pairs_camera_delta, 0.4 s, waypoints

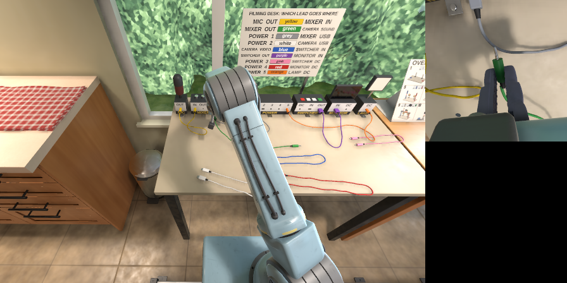R 7 -118 892, -2 38 93, 100 -5 4, 10. Base. Head 0 49. Camera 1468, 0 -66 -75

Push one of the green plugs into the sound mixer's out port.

position x=-62 y=-22 z=+49 rotation rx=+0.2 ry=+2.6 rz=+2.9 grip=-10 | head pan=-0.1 tilt=+0.0
